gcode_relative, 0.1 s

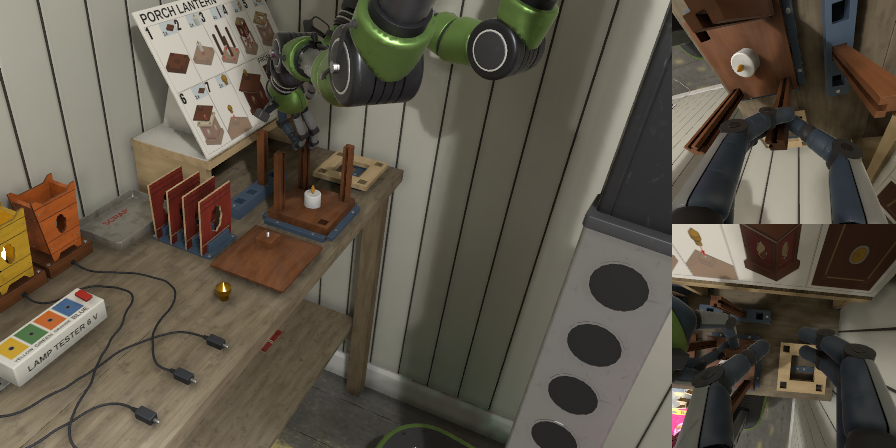R 587 -251 227, 41 9 -91, 32 -95 5, 32, tips 0 -25 145, 12 24 147, -12 24 147. L 553 -158 138, -13 -26 -96, 97 -22 -7, 2, tips 0 11 143, 12 3 142, -12 -19 148. Base. Camera -115 742 668, 44 -71 -55, -83 -56 6

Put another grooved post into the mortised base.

T1 G91 G1 X1.7 Y3.9 Z-1.3 A-1.3 B-0.2 C4.2 S32.1
T2 G91 G1 X-0.2 Y0.2 Z0.9 A0.0 B0.0 C0.0 S8.9
T2 M100 (thumb) 0.0 2.0 0.0
T2 M100 (index) 0.0 -1.7 -0.1
T2 M100 (middle) 0.0 -1.5 -0.4
